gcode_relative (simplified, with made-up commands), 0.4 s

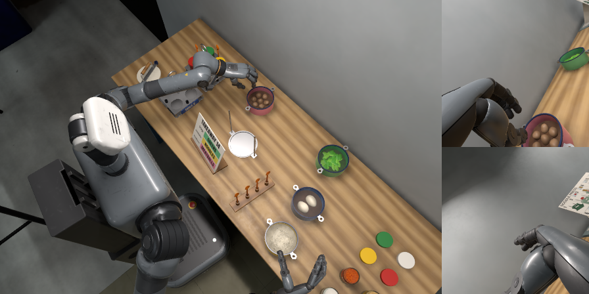R 341 -440 280, 63 76 16, 72 -65 26, 96, tips 17 -13 122, 29 106 124, 6 107 125, -18 107 121. L 604 208 174, 32 -19 -93, -80 48 -37, 27, tips 17 -25 123, 25 -68 125, 6 -68 124, -14 -68 121. Camera 169 -434 1297, 16 38 -91, 84 -54 -8

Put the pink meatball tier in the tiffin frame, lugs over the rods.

T2 G91 G1 X-0.1 Y-0.6 Z-74.8 A0.0 B0.0 C0.0 S26.8
